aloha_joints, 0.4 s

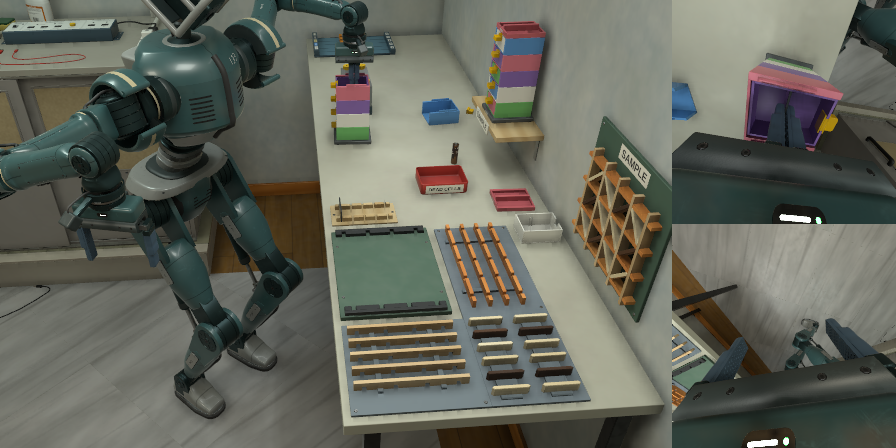R joints 108 90 -86 104 -85 110 -101, 343 -488 246, 0 0 -100, -90 -43 -1, 110. L joints 74 129 -72 128 101 -88 -53, 177 499 181, 0 -1 -100, -80 -60 1, 2. Torso joints 365. Base. Camera 1183 -986 960, -48 65 -59, 81 58 -1
[1.297, 2.253, -1.262, 2.230, 1.771, -1.541, -0.928, 0.01, 1.882, 1.579, -1.509, 1.813, -1.477, 1.927, -1.762, 1.00, 0.365, 0.000, 0.000, 0.000]

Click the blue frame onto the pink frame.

[1.296, 2.250, -1.264, 2.224, 1.777, -1.543, -0.932, 0.13, 1.882, 1.579, -1.509, 1.813, -1.477, 1.928, -1.761, 1.00, 0.365, 0.000, 0.000, 0.000]
